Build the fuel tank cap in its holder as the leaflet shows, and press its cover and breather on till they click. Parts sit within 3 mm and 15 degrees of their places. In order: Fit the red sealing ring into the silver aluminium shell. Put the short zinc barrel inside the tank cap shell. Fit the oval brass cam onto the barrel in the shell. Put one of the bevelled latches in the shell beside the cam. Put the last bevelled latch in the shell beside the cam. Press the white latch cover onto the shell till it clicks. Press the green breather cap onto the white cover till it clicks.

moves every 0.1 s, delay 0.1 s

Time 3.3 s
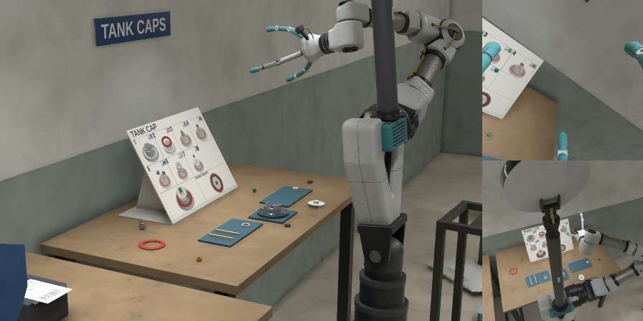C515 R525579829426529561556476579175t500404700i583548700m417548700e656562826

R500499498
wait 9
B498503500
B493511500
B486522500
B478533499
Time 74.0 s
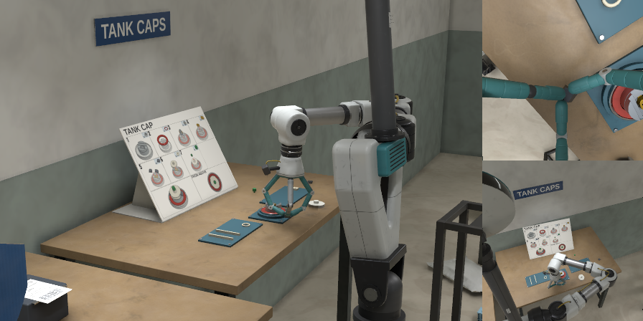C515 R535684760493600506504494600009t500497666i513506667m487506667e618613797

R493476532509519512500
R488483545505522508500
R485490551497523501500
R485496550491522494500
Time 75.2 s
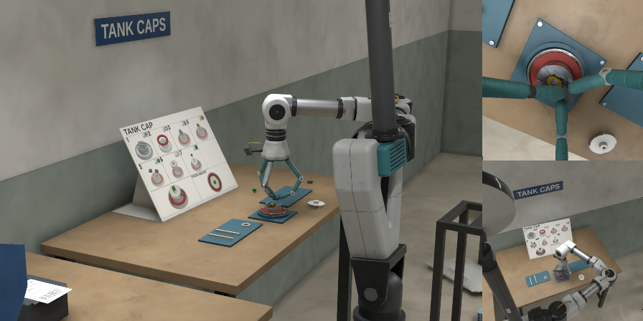C515 R527683787500600500545500589009t500497666i513506667m487506667e615614797

R500499498
hold
R501500498
R501502499
R501503499
R500504499500499500500
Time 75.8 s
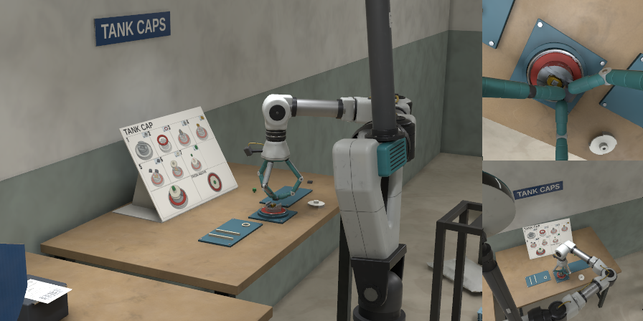C515 R527683786500600500545500589009t500497666i513506667m487506667e615614797

R500505499
R500505499
R499504498
R499502495
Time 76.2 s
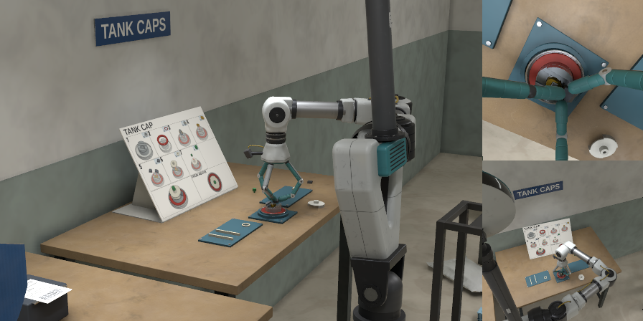C515 R527685787500600500544500590009t500497666i513506667m487506667e615615797

R498500494
R498499494
hold
hold
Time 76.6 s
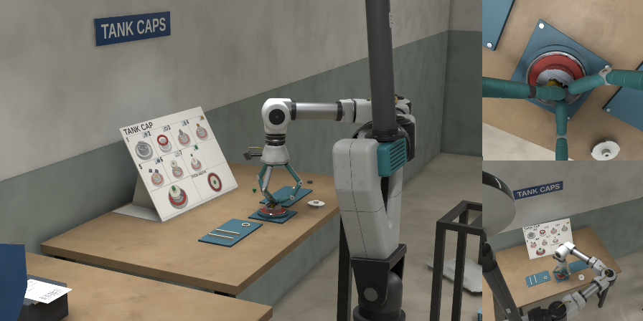C515 R527686786500600500544500590009t500497666i513507667m487507667e614615797

hold
hold
hold
hold
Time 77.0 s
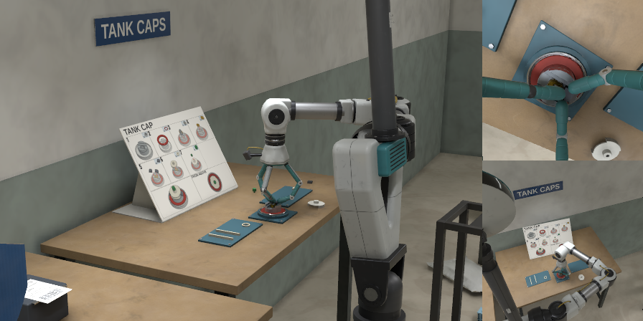C515 R527686785500600500544500590009t500497666i513507667m487507668e614615797

hold
R500498498m504499498
R500498497t500495501i498500499m502500499
Rt500489502i501502500m499502500
Rt500487501i502502500m498502500
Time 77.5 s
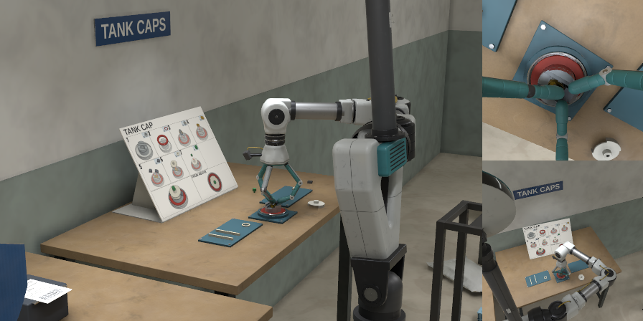C515 R527686785500600500544500590014t500491667i514507667m486507668e614615797

Ri502502500
Rt500496500
hold
hold
R500491499t500496500i503502500m497502500
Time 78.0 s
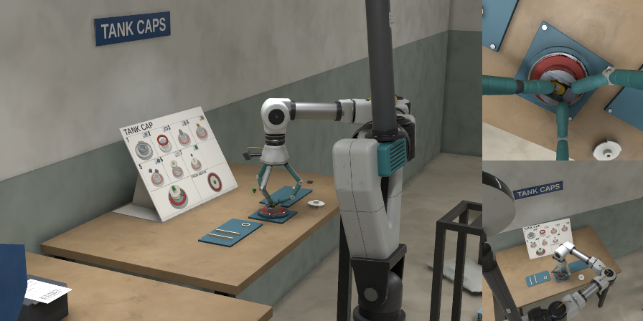C515 R527686785500600500544500590023t500482667i515509668m485509668e614615797

R501484501
R505480508502500501500
R510481518504499503500i501500500
R518485532509498506500
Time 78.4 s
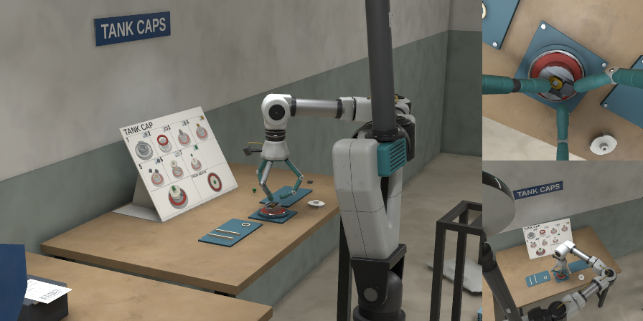C515 R527681787499600502544499590030t500478667i518511668m482511668e616614797

R525489544514497508500
R530493552519497509500
R531495556521496509500
R532497559520496506500
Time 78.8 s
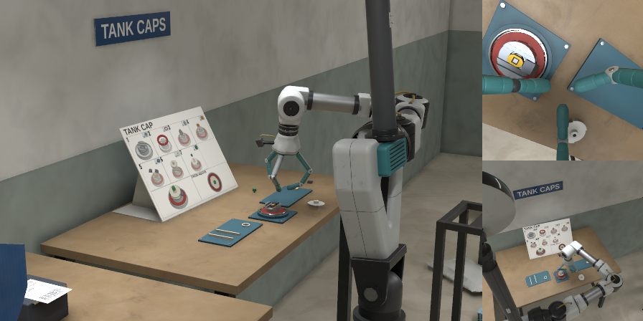C515 R535678804490598518542488590030t500478667i519511668m482511668e631613792

R532498562517495503500
R532498565512496500500
R532498567508496497500
R532498568506496495500
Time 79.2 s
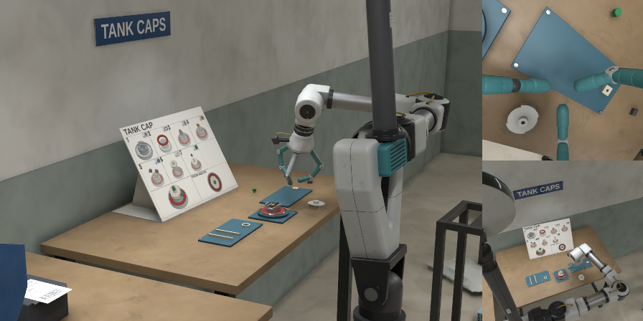C515 R544678825486594532538475589030t500478667i519511668m482511668e642612787

R531499567506496494500
R531501567505496495500
R530502566505496495500
R528505563504497496500
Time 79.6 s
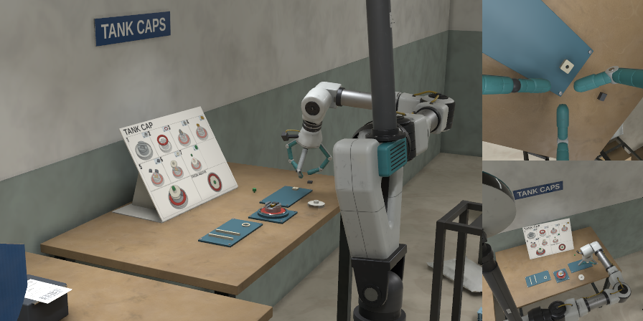C515 R554679847490593536532469590030t500478667i519511668m482511668e643612786

R525508557503497497500
R518511543
R511512529
R505509515
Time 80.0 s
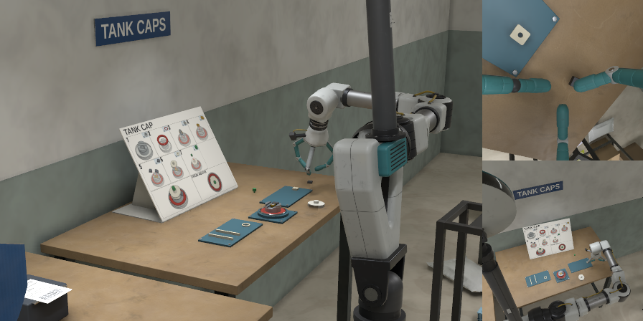C515 R561682863492592537529466590030t500478667i519511668m482511668e642612787

hold
hold
R500499499501500500500
hold
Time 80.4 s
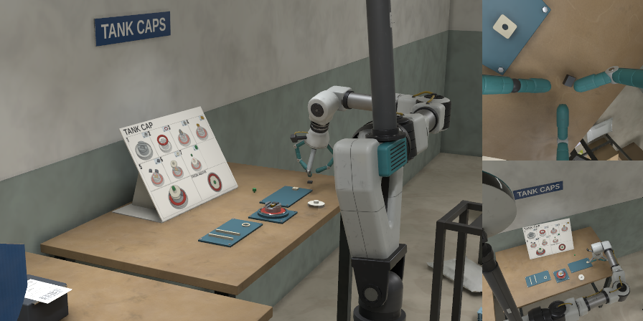C515 R561683865492592538529466589030t500478667i519511668m482511668e641612788

hold
R500500500498500499500
R500502503495500499500
R500505506490499498500
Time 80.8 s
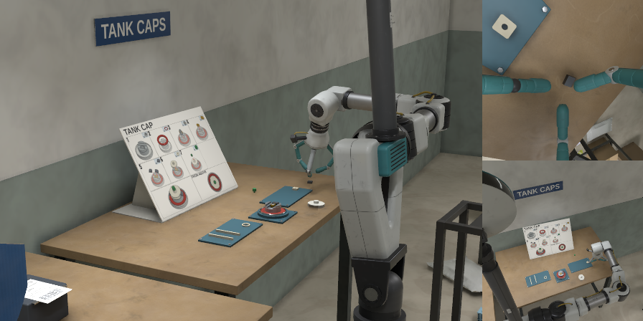C515 R561684866492593537528467590030t500478667i519511668m482511668e640612788

R499507508486499497500
R500508510482498496500
R499509510480498495500
R499509510480498495500
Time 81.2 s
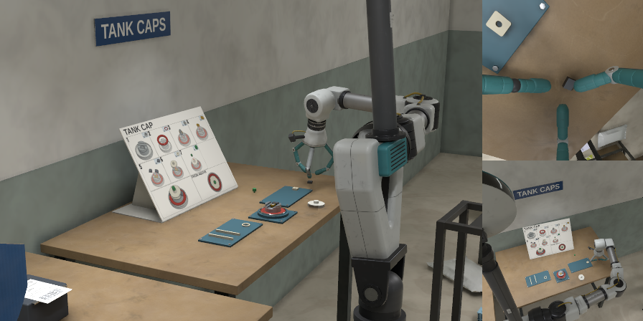C515 R561687868496598520526482595030t500478667i519511668m482511668e630614793

R498509508482498496500
R499509505486499497500
R499510502491499498500
R500510500
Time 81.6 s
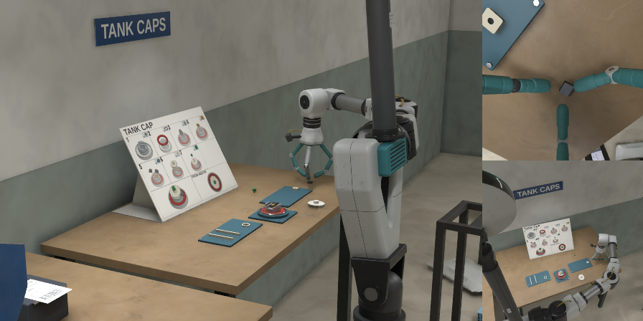C515 R561691869499600502524498597030t500478667i519511668m482511668e617617797

R500510499
R501507498
R501504498500500500500
hold
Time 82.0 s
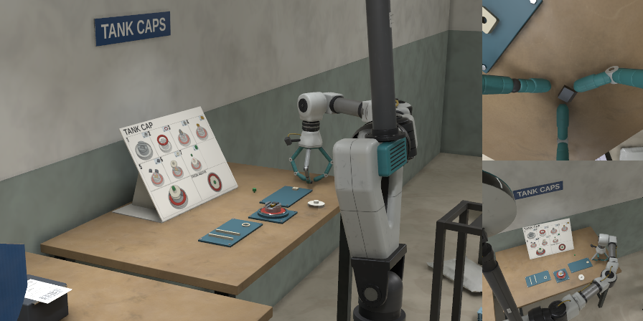C515 R561694869500600500524500597030t500478667i519511668m482511668e615618797

hold
R500498498
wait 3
R500497498
hold
hold
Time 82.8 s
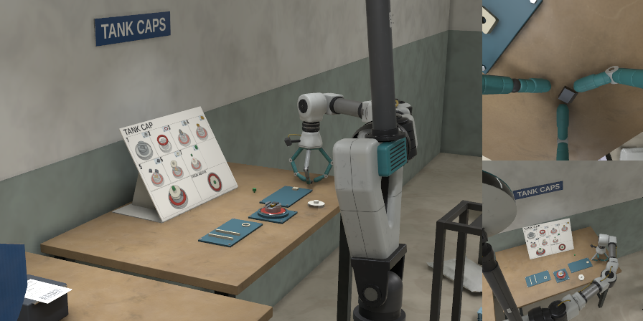C515 R561694869500600500524500597030t500478667i519511668m482511668e615618797

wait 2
Rt500505500i496497500m504497500
hold
Rt500505500i495498500m504497500
Rt500505500i495498500m505498500
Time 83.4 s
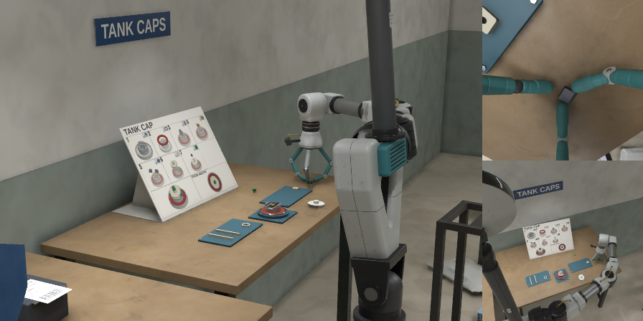C515 R561694869500600500524500597021t500483667i515508668m485508668e615618797

Rt500505500i495498500m505498500
Rt500505500i500500499m501500500
Rt500505500i500500499
Rt500505500m500501499
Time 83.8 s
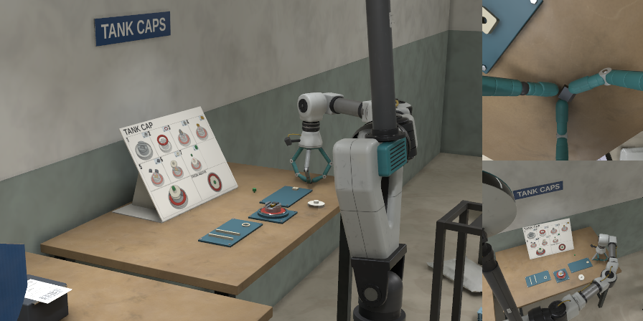C515 R561694869500600500524500597015t500489667i514507668m487507669e615618797

Rt500505500
Rt500505500
Rt500500499i498500499m502499499
Rt500501499i495498498m505497498
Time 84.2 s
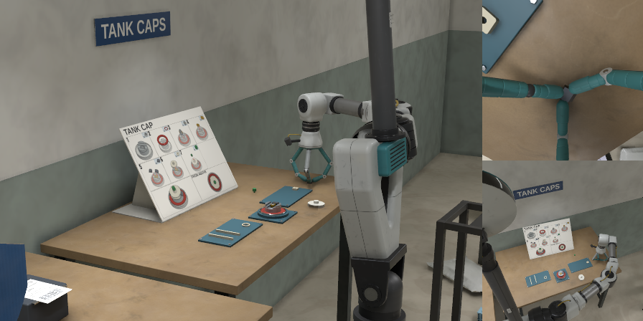C515 R561694869500600500524500597011t500496667i514507668m487508668e615618797

Rt500501499
hold
hold
R501489498
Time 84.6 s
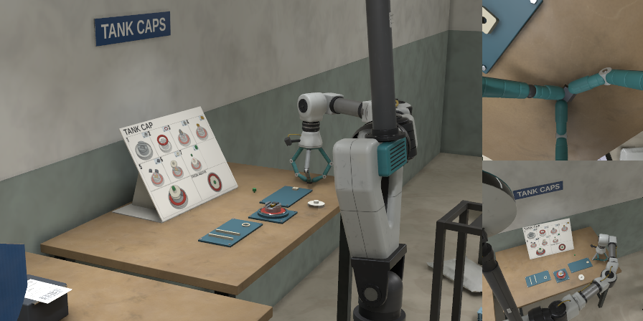C515 R561694869500600500524500597009t500496666i514506668m487506668e615618797

R500479496501502500500
R497468489504508501500
R494463479507516502500
R491466471509524504500
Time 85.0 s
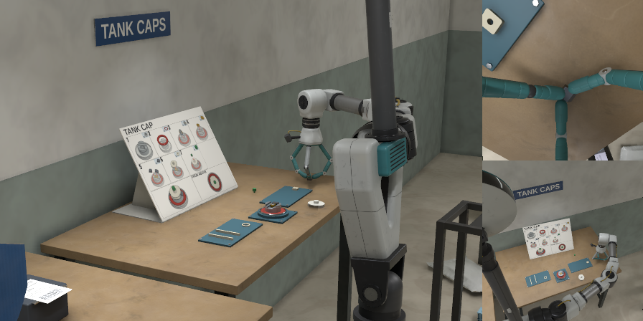C515 R560688868500600502528498596009t500496666i514506668m487506668e619616796

R489473466510531505500
R487481464510535507500
R487487464510537509500
R487490464509537510500
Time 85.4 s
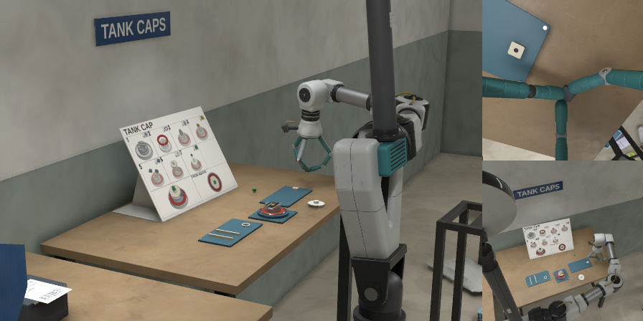C515 R557680859497599514557490582009t500496666i514506668m487506668e630613793

R488492465508537512500
R488494465507536513500
R489496466506536514500
R489497466505535514500
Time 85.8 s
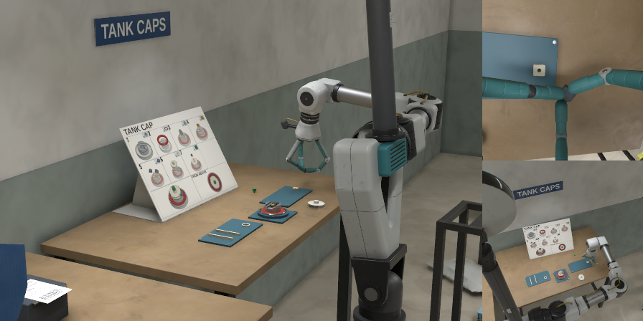C515 R552678849493596526585493552009t500496666i514506668m487506668e638612789

R488497466503535515500
R488498466501535515500
R487498466499535515500
R487498467497535515500
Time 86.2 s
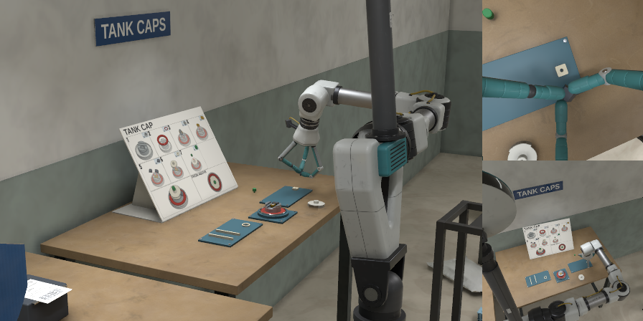C515 R549677840489594533598506516009t500496666i514506668m487506668e642611787

R487498467495535515500
R487499467494535514500
R487499467493536514500
R487499467493536514500
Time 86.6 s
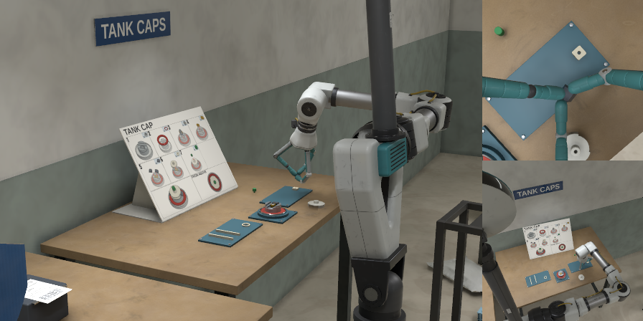C515 R544677830486593533595522478009t500496666i514506668m487506668e641611788

R487498467493536514500
R488498467492535513500
R487498467491535512500
R487499468490535511500
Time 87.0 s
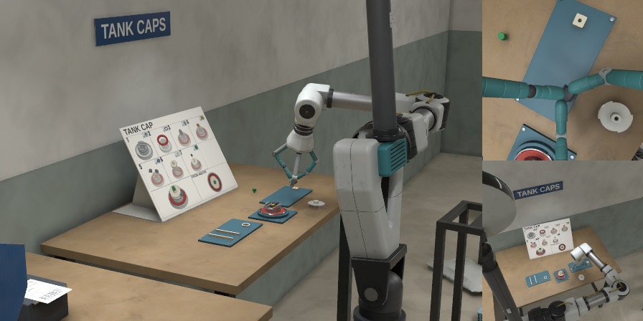C515 R540677820485594531575531442009t500496666i514506668m487506668e639612789

R487499469489535510500
R487498469487535508500
R487498470486535506500
R486498470485536504500
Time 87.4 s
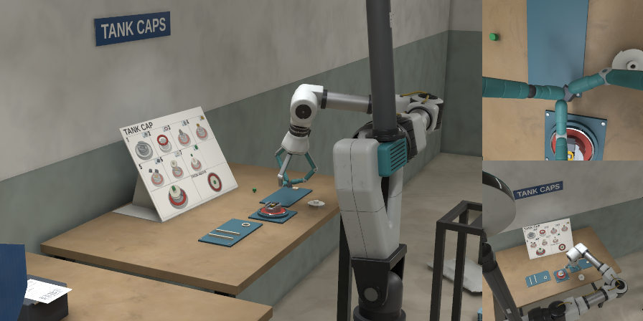C515 R536677810486596525545529415009t500496666i514506668m487506668e634613791

R486499470486536503500e477503510
R486499469486537502500e476500510
R486499468487538501500e476501508
R485500468488538499500e473502509
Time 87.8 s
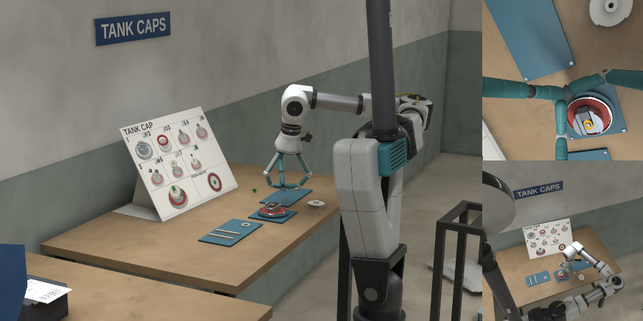C515 R532678800491598514507515401009t500496666i514506668m487506668e626614794

R484501466488538497500
R483504463489534496500
R483506462491530496500
R486510468494521497500
